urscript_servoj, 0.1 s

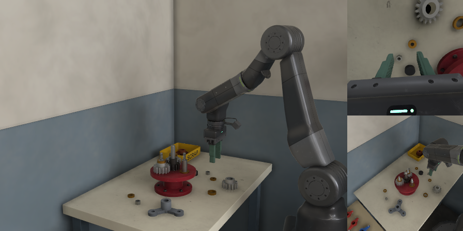R joints 22 28 92 0 60 -14, 452 -226 886, 0 0 -100, 12 99 0, 48. Torso joints 349. Base. Camera 103 1085 1347, 36 -91 -21, -93 -37 -1
servoj([0.3760, 0.4899, 1.6015, -0.0024, 1.0443, -0.2526])
rq_move(145)
set_torso([0.349])
set_base([0.000, 0.000, 0.0000])

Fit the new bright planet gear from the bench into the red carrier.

servoj([0.3306, 0.3934, 1.7472, -0.0002, 0.9998, -0.2085])
set_base([0.000, 0.000, -0.0001])
